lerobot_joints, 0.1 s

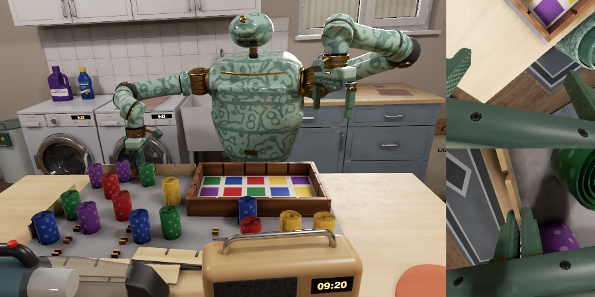R joints 91 63 -84 107 -130 109 -94, 474 -327 44, 0 -1 -100, 97 24 -1, 4. L joints 146 61 -109 112 163 -127 52, 409 303 265, 0 0 -100, -69 -72 0, 110. Torso joints 279. Base. Camera 1332 289 504, -88 -31 -37, -31 95 -4
{"right_j1.pos": 91.0, "right_j2.pos": 62.7, "right_j3.pos": -84.5, "right_j4.pos": 107.4, "right_j5.pos": -129.9, "right_j6.pos": 108.7, "right_j7.pos": -94.4, "right_grip.pos": 4, "left_j1.pos": 145.7, "left_j2.pos": 61.0, "left_j3.pos": -109.4, "left_j4.pos": 112.5, "left_j5.pos": 162.8, "left_j6.pos": -127.0, "left_j7.pos": 51.7, "left_grip.pos": 100, "t1.pos": 279.0, "forward.pos": 0.0, "left.pos": 0.0, "turn_left.pos": 0.0}

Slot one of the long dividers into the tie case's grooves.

{"right_j1.pos": 94.1, "right_j2.pos": 63.0, "right_j3.pos": -84.3, "right_j4.pos": 107.9, "right_j5.pos": -129.4, "right_j6.pos": 112.2, "right_j7.pos": -96.0, "right_grip.pos": 0, "left_j1.pos": 145.7, "left_j2.pos": 61.1, "left_j3.pos": -109.4, "left_j4.pos": 112.5, "left_j5.pos": 162.8, "left_j6.pos": -127.1, "left_j7.pos": 51.7, "left_grip.pos": 100, "t1.pos": 279.0, "forward.pos": 0.0, "left.pos": 0.0, "turn_left.pos": 0.0}
